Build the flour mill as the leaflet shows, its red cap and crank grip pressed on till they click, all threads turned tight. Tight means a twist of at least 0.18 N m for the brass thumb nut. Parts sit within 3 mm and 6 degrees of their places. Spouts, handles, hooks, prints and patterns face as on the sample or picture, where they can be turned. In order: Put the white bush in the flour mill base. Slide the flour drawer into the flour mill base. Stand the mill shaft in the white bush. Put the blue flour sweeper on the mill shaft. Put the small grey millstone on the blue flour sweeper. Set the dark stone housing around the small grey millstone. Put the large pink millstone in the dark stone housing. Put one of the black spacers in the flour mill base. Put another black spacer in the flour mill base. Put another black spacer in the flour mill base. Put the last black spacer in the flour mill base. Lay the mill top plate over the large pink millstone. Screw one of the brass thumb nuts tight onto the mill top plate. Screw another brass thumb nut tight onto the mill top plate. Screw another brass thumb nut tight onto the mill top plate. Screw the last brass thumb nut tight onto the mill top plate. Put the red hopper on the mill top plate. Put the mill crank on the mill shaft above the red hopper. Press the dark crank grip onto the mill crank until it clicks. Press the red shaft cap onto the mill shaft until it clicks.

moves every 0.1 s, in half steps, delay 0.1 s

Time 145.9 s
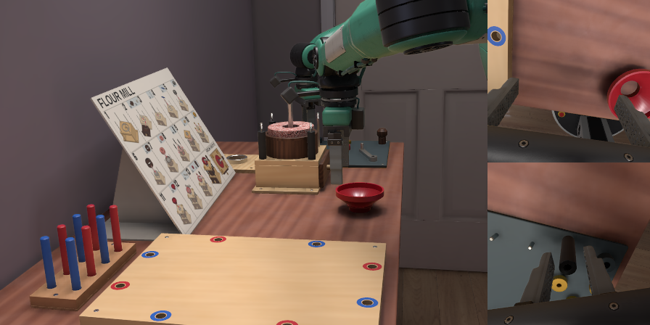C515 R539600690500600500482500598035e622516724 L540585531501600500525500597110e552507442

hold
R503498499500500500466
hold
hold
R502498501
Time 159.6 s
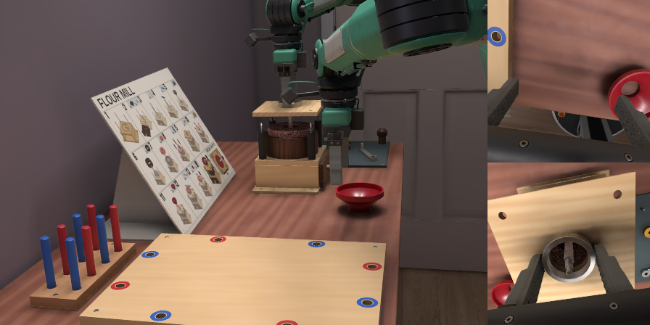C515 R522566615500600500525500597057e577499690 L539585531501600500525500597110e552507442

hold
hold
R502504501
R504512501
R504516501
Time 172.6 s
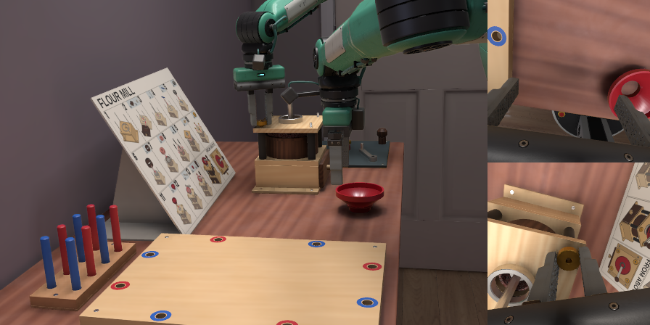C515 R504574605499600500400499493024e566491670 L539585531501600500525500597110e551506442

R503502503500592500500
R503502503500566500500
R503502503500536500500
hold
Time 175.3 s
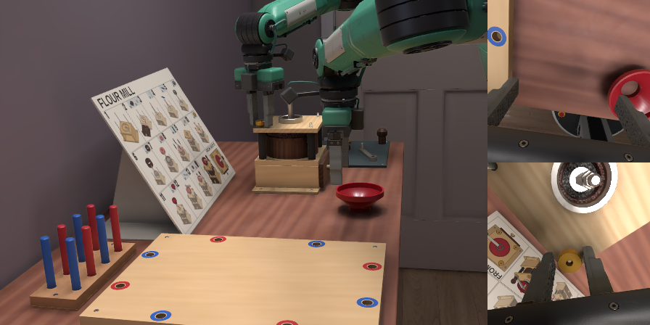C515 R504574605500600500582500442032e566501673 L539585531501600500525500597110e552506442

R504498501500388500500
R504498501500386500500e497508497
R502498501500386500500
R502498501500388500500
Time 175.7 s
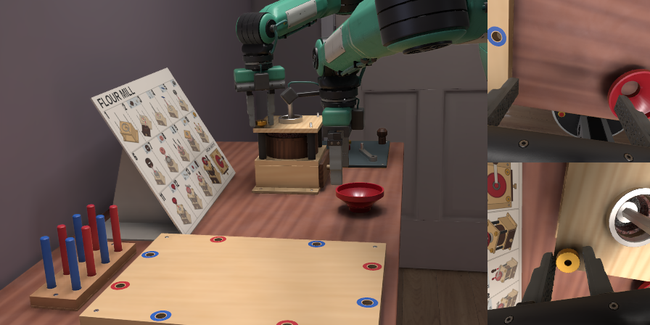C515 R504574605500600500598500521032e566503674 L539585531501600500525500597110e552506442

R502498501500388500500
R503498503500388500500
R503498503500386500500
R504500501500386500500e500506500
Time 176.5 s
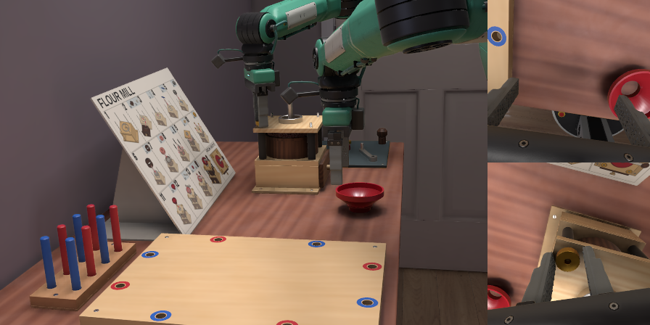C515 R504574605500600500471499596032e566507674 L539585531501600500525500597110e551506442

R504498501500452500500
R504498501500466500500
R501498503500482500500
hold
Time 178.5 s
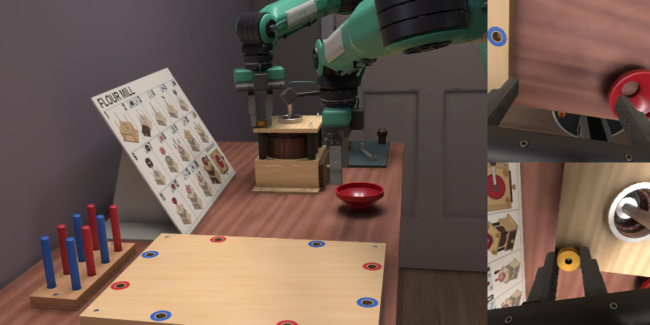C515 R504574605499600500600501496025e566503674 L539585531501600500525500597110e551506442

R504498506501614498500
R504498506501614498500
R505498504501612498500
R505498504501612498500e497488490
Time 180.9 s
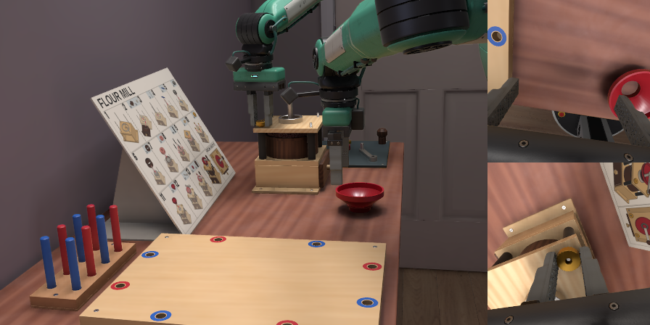C515 R504575605500600500408499540034e566489668 L539585531501600500525500597110e552507442

R504498501500396500500
R502500501500388500500
R502498501500386500500
R502498501498388499500
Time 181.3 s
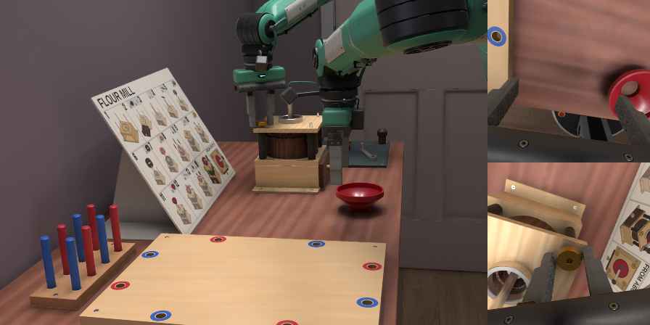C515 R504575605500600501406500466032e566493670 L539585531501600500525500597110e551507442

R504498501500388500500
R504498501499386502500e497512501
R504500501499386502500
R501498503500386500500
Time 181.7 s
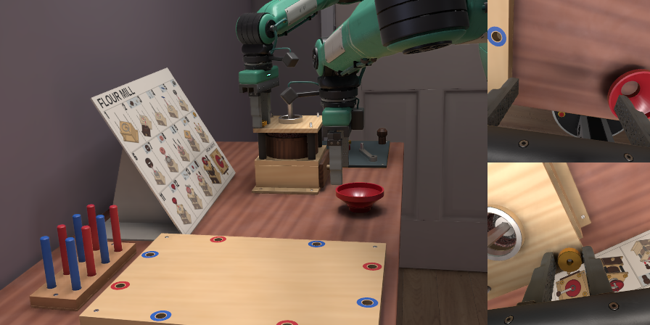C515 R504575605499600500461500408032e566497672 L539585531501600500525500597110e552506442

R502498501500388500500
R502498501500386500500
R504498501500388500500
R504498501498388499500
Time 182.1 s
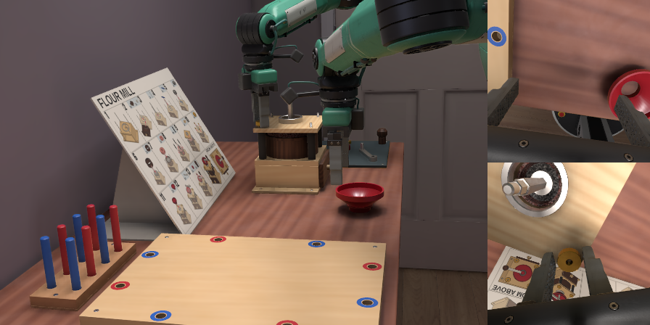C515 R504575605500600501542501409032e566500673 L539585531501600500525500597110e551506442

R502498501498388499500e498512499
R502498501500386500500
R502498501499386502500
R504500501500386500500
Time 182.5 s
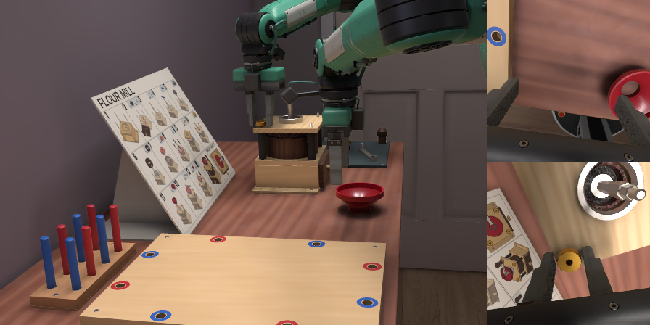C515 R504574605500600500595500469032e566502673 L539585531501600500525500597110e552506442

R503498503500388500500
R502498501500386500500e500508500
R502498501500386500500
R504498501500388500500
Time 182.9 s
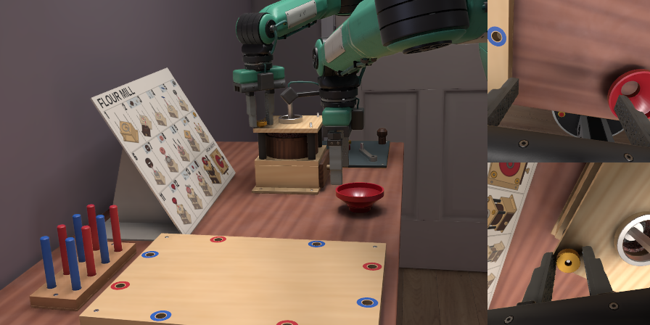C515 R504575605500600500587500550032e566504674 L539585531501600500525500597110e552506442

R504498501500388500500
R504498501500386500500
R502498501500386500500
R502498501498388499500e499502497
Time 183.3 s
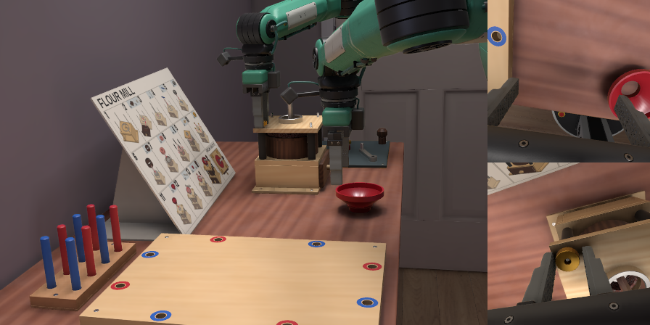C515 R504575605499600501522500597032e566506674 L539585531501600500525500597110e551506442

R501498503500390500500
R501498503500404500500
R504498501500426500500
R504498501500448500500
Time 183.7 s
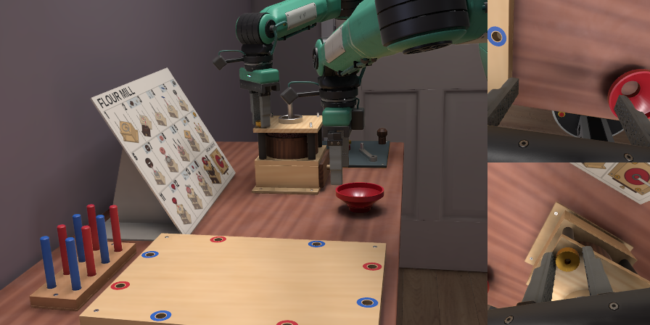C515 R504575605500600500451500587032e566507674 L539585531501600500525500597110e552506442

R504498501500464500500
R502498501500482500500
hold
hold
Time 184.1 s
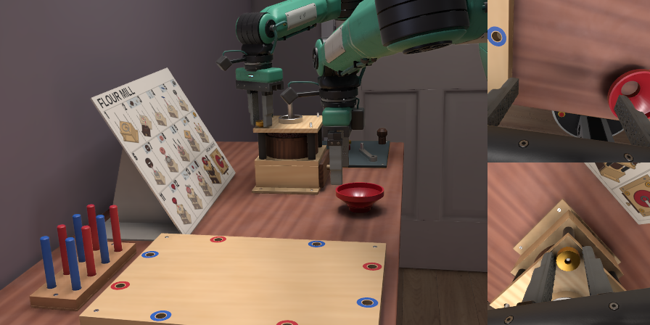C515 R504574605500600500433500574032e566508674 L539585531501600500525500597110e551506442

hold
R504500501500528500469
R504500501500558500500
R503498503500586500500
R503498503500602500500
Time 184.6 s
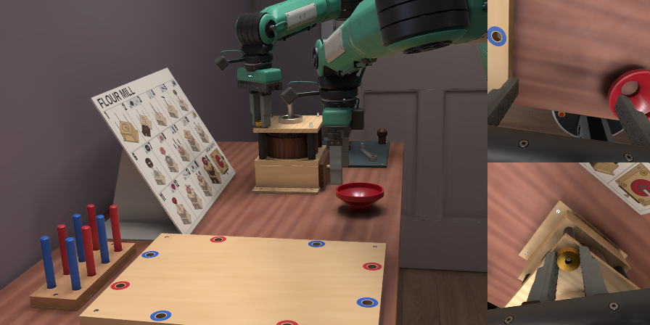C515 R504575605500600500449500586025e566507674 L539585531501600500525500597110e551506442

R503498503500612500500
R501498503500614500500e497490492
R501498503500614500500
R503498503502612501500
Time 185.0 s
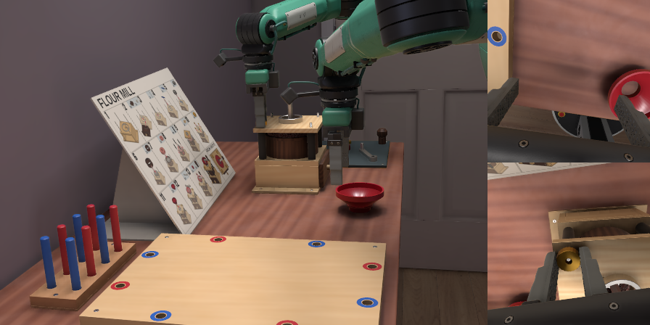C515 R504575605500600500525500597025e566506674 L539585531501600500525500597110e551507442

R503498503502614501500
R503498503500614500500
R503498503500612500500
R503498503500614500500
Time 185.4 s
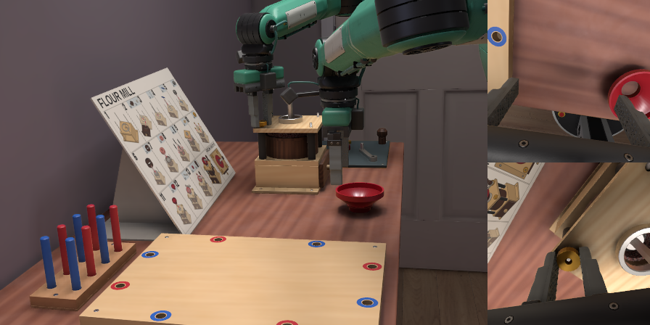C515 R504575605499600500588501548025e566505674 L539585531501600500525500597110e552507442

R503498503501614498500e498488493
R503498503501612498500
R503498503501600498500
R505498504501588498500
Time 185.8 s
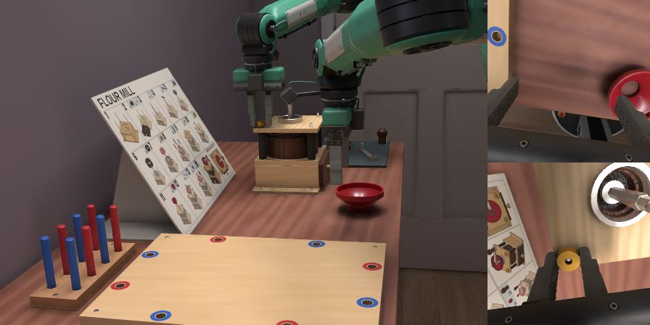C515 R504575605499600500594501467025e566502673 L539585531501600500525500597110e552507442

R505498504501584498500
R505498504501582498500
R505498504501582498500
R505498504501582498500
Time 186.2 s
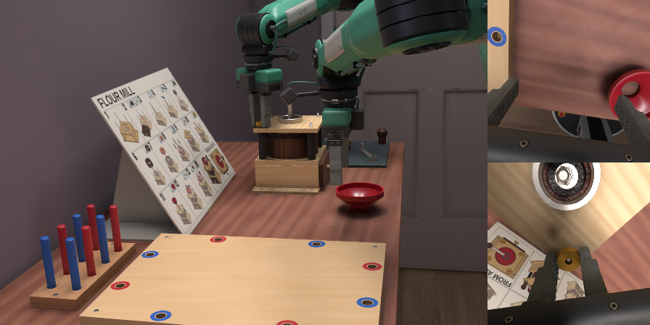C515 R504575605499600500557501418025e566501673 L539585531501600500525500597110e551507442

R505498504500580500500
R505498504500582500500e498488493
R505498504500582500500
R505498504500582500500
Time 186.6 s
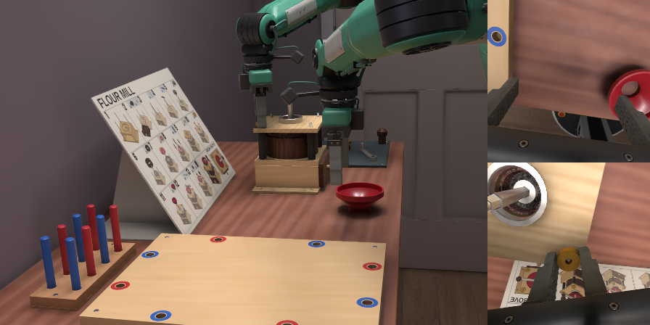C515 R504575605499600500501500400025e566499672 L539585531501600500525500597110e551507442

R505498504500580500500
R505498504498582499500
R505498504498582499500
R506498502500582500500
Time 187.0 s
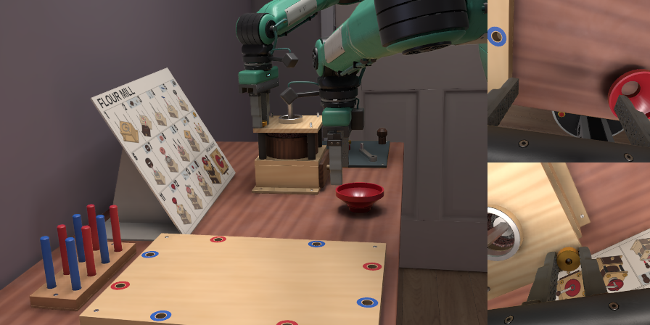C515 R504575605499600500444500417025e566497672 L539585531501600500525500597110e551507442

R504498501500580500500
R504498501500580500500e496488488
R503498503500582500500
R503498503500582500500
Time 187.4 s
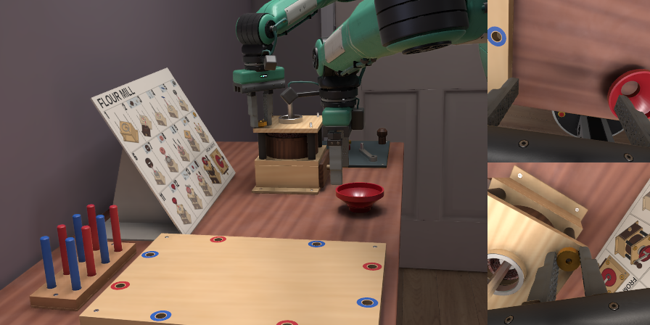C515 R504575605499600500407499463025e566494671 L539585531501600500525500597110e551506442

R503498503500582500500
R503498503500580500500
R503498503500572500500
R503498503500558500500
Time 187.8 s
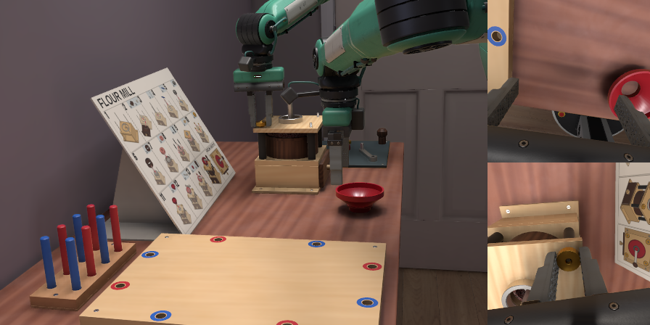C515 R504575605499600500402499522025e566492669 L539585531501600500525500597110e551506442

R503498503500538500500
R503498503500522500500
hold
hold
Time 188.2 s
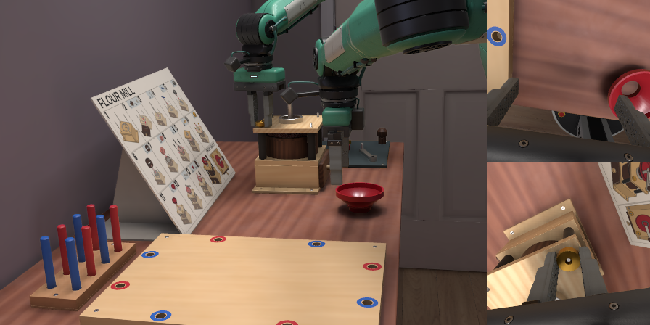C515 R504575605499600500414499551025e566490669 L539585531501600500525500597110e551506442

hold
R503498503500472500510
R503498503500442500507
R504498501500414500500
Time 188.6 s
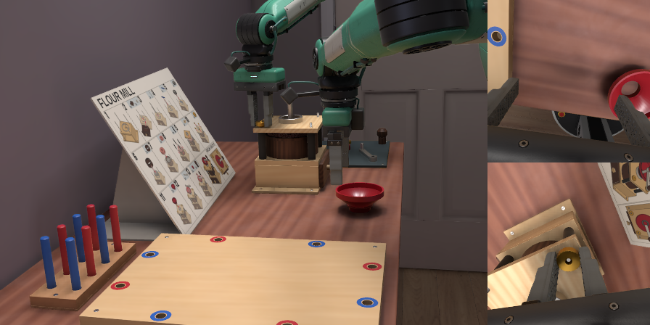C515 R504575605499600500411499545033e566491669 L539585531501600500525500597110e551506442

R503498499500396500500e497516501
R502498501500386500500
R502498501500386500500
R502498501500388500500
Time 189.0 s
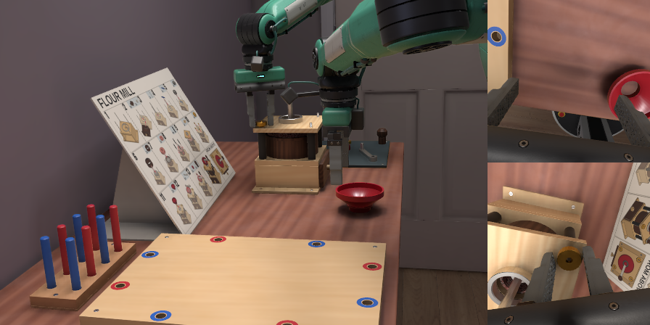C515 R504575605500600500403500476032e566493670 L539585531501600500525500597110e552507442

R502500501500388500500
R502498501498386499500
R504498501500386500500e500514504
R504498501499388502500
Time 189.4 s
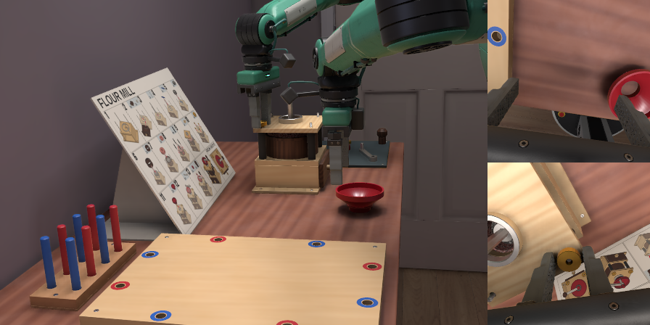C515 R504575605500600500452500412032e566498672 L539585531501600500525500597110e552507442

R504498501499388502500
R501498503500388500500
R502498501500386500500
R502500501500386500500e498512499
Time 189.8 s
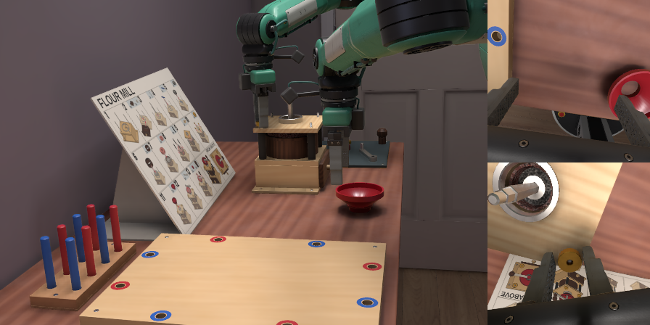C515 R504575605499600500531501405032e566500673 L539585531501600500525500597110e552507442

R502498501500386500500
R504498501500386500500
R504498501498388499500
R504498501498388499500
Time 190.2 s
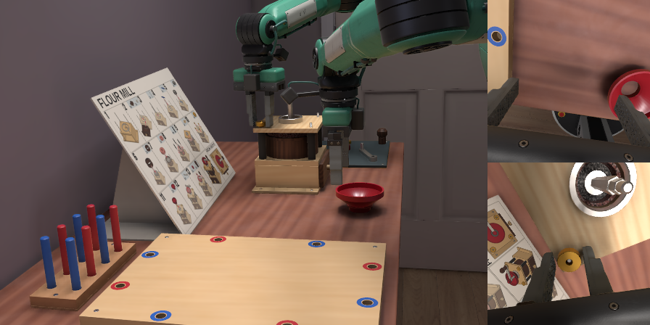C515 R504575605499600501592501460032e566503673 L539585531501600500525500597110e552507442

R502498501500388500500e500508500
R502498501500386500500
R502498501500386500500
R504500501500386500500
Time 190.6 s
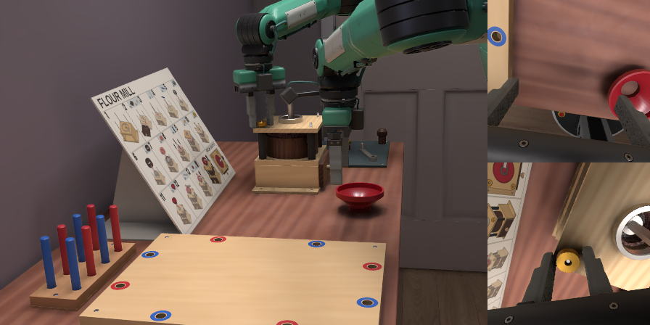C515 R504575605500600500591500541032e566504674 L539585531501600500525500597110e552506442

R504498501500388500500
R503498503500388500500e500506500
R501498503500386500500
R502498501500386500500
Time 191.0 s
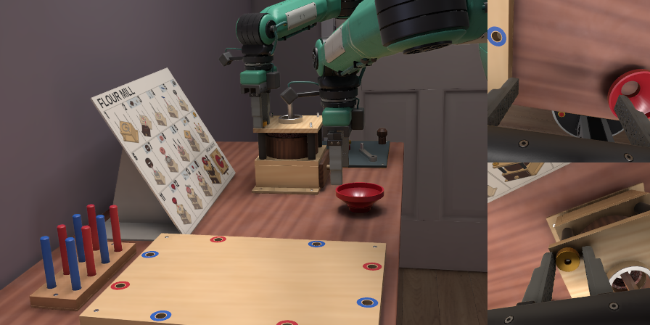C515 R504575605500600501532500595032e566506674 L539585531501600500525500597110e551507442

R502498501498390499500
R504498501498408499500
R504498501500426500500
R504498501500446500500
